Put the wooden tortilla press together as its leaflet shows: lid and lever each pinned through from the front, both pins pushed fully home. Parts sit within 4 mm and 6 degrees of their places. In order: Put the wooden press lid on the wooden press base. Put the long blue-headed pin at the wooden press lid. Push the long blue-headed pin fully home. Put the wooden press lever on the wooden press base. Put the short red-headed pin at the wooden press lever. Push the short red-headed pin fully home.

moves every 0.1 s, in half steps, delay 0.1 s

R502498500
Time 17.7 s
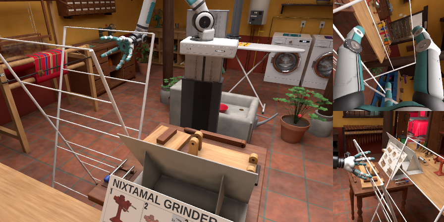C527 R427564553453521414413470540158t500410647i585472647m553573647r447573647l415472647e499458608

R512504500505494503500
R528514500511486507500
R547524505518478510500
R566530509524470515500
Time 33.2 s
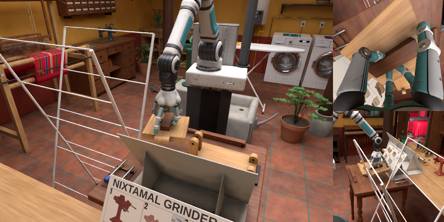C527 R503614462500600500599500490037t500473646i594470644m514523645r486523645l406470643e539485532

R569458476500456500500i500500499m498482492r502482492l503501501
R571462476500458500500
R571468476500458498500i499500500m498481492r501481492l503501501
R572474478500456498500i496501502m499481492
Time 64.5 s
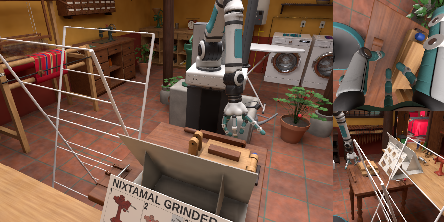C527 R579638473514596477416499446041t500471647i612463629m517523646r483523646l388463630e564485530

R471506522514476500500
R473506522514474502500
R473506522517472504500
R471506522515470506500
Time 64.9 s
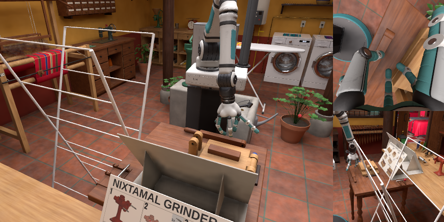C527 R573639479517598491428506431041t500471647i612463629m517523646r483523646l388463630e560486527

R471506524515468508500
R471508524516468510500
R471510524514470510500
R471512526509474507500
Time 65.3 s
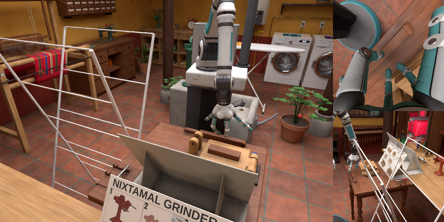C527 R566641484511599506446511417041t500471647i612463629m517523646r483523646l388463630e559488524

R471514526507480505500
R477514521505488503500
R484512514502494502500
R491508509
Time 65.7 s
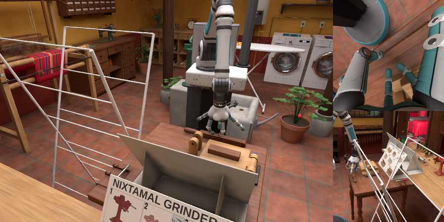C527 R561644489507599512457514411041t500471647i612463629m517523646r483523646l388463630e557489522

hold
hold
hold
R501510504
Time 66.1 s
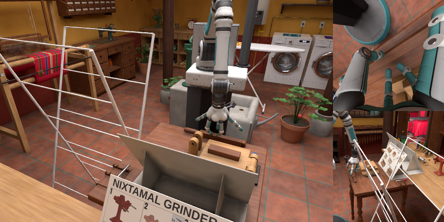C527 R560645489506599512457514411041t500471647i612463629m517523646r483523646l388463630e557489521

R501522506
R501526504
R501526504
R499520504
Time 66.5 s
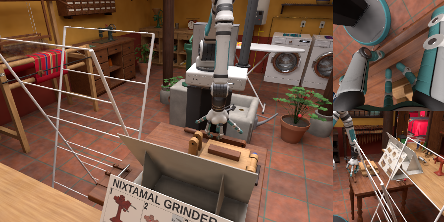C527 R561651490506599513457514411041t500471647i612463629m517523646r483523646l388463630e557493516

R499512504
hold
R500500502
hold
hold
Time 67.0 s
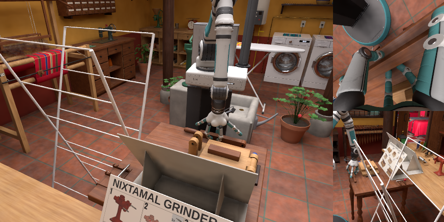C527 R561653490506599512457514411041t500471647i612463629m517523646r483523646l388463630e557494515

Rt500502500m499499500r500499500
Rt500505500m497496500r502496500
Rt500509500m495494500r505493500
Rt500510500m494492500r506491500
Rt500505500m497496500r503496500
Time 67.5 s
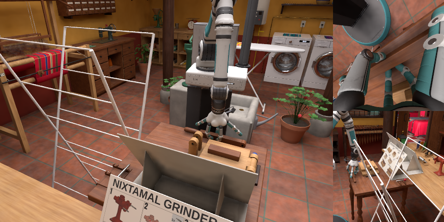C527 R561653490506599512457514411030t500478648i612463629m514520647r486519647l388463630e557494515

Rt500504497m498497498r502497498
Rt500512492i495502504m495492494r505492494l503501502
Rt500519489i494502505m492486491r508486491l506502505
R498494502t500519489i494502505m492486491r508486491l506502505
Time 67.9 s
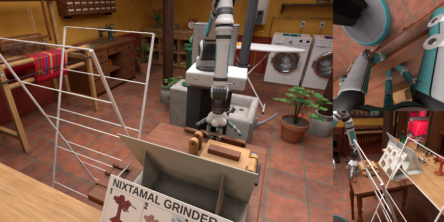C527 R561653490506599512457514411027t500479646i609465632m511519646r488518646l391464632e557494515

R498474502t500519489i494502505m494486492r507485492l506502505
R498452502500496500500i494502505l506502505
R498434502498480500500i494502504m495486493r505485492l506502504
R500426500496466501500i494502504m496486493l506502504
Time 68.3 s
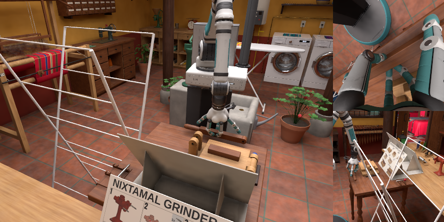C527 R561644490506599512463513408026t500479646i602467638m511518645r489518646l398467638e558488523

R500434498496458499500i494502504m496485493l506502504
R499446496496454499500i493502504r504485492l507502504
R499456494496454499500i493502504m497485493l507502504
R499462492495454497500
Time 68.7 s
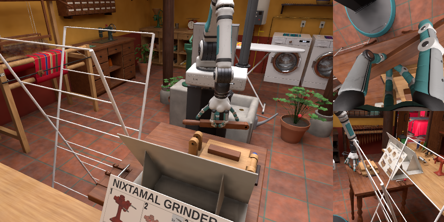C527 R561632489502600510496510401026t500479646i594469643m511518645r489518645l406469643e559482535

R499464492495454497500i495502502l505502502
R499464492494454499500r503484492
R501466490494454499500
R500466488496454499500
